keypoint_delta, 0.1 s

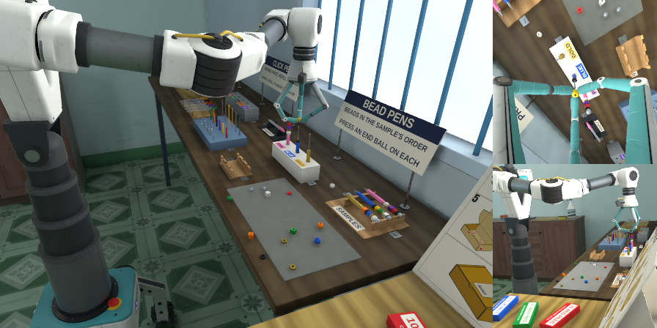R 155 382 962, 0 100 0, -78 0 63, 9, tips 0 -10 167, 10 6 167, -10 6 167. Base. Camera 506, 0 46 89, 100 0 0

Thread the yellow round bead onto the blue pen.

R500517500494500507508500495t500503498i496497498m505497497
